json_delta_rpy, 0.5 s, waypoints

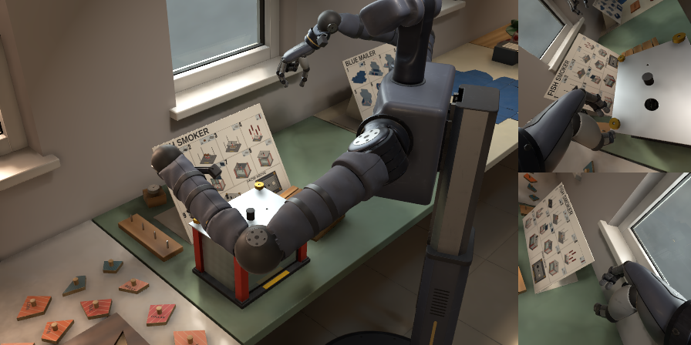R 440 -363 323, 0 -1 -100, 97 25 0, 35, tips 14 22 125, 24 72 125, 6 72 125, -10 40 66, -22 39 60. L 504 244 220, -1 0 -100, -13 99 0, 35, tips 15 -22 124, 24 -72 125, 6 -72 125, -10 -40 66, -22 -39 60. Base. Camera -74 1307 1062, 30 -79 -53, -94 -35 -1

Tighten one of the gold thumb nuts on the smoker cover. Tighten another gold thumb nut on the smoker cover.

{"right": {"position": {"x": -0.1, "y": 114.8, "z": -59.4}, "rotation": {"roll": 0.4, "pitch": -0.7, "yaw": 32.3}, "grip": 0.37, "thumb": {"thumb_x": 0.1, "thumb_y": -0.8, "thumb_z": 0.0}, "index": {"index_x": 0.0, "index_y": 0.6, "index_z": 0.0}, "middle": {"middle_x": 0.0, "middle_y": 0.6, "middle_z": 0.0}, "ring": {"ring_x": -0.1, "ring_y": 0.0, "ring_z": -0.3}, "little": {"little_x": 0.2, "little_y": 0.0, "little_z": 0.1}}, "left": {"position": {"x": 1.9, "y": 5.3, "z": 11.4}, "rotation": {"roll": 0.2, "pitch": 0.0, "yaw": 27.1}, "grip": 0.37, "thumb": {"thumb_x": 0.1, "thumb_y": 0.3, "thumb_z": 0.0}, "index": {"index_x": 0.0, "index_y": -0.1, "index_z": 0.0}, "middle": {"middle_x": 0.0, "middle_y": -0.2, "middle_z": 0.0}, "little": {"little_x": 0.0, "little_y": -0.2, "little_z": -0.4}}, "base": {"forward": 0.7, "left": 0.0, "turn_left": 0.0}}
